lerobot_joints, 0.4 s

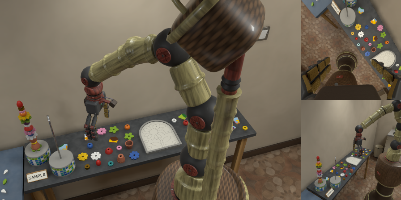R joints 15 -1 23 108 0 50 -15, 482 -122 1101, 0 0 -100, 0 -100 0, 132. Torso joints 265. Base. Camera -21 705 2047, 24 -73 -64, -95 -30 -1
{"j1.pos": 15.2, "j2.pos": -0.8, "j3.pos": 22.7, "j4.pos": 107.7, "j5.pos": -0.1, "j6.pos": 50.3, "j7.pos": -15.2, "grip.pos": 100, "t1.pos": 264.8, "forward.pos": 0.0, "left.pos": 0.0, "turn_left.pos": 0.0}

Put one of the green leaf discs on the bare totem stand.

{"j1.pos": 15.9, "j2.pos": -0.5, "j3.pos": 23.2, "j4.pos": 107.4, "j5.pos": 0.6, "j6.pos": 47.6, "j7.pos": -16.8, "grip.pos": 100, "t1.pos": 264.8, "forward.pos": -0.1, "left.pos": -0.1, "turn_left.pos": 0.0}
